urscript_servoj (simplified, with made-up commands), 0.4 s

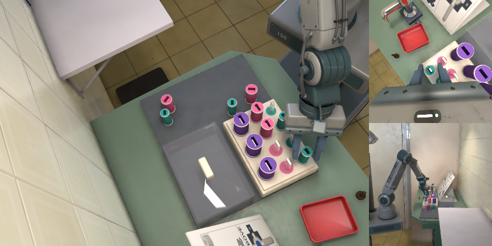R joints 27 22 61 126 -44 20 -152, 480 225 106, 36 28 -89, 62 -79 0, 35. Torso joints 478. Camera 781 285 874, -20 -37 -91, -70 70 -13
servoj([0.4664, 0.3759, 1.0577, 2.2052, -0.7628, 0.3528, -2.6536])
rq_move(175)
set_torso([0.478])

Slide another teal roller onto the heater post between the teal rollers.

servoj([0.5938, 0.3644, 1.2036, 2.1760, -0.6846, 0.4277, -2.7292])
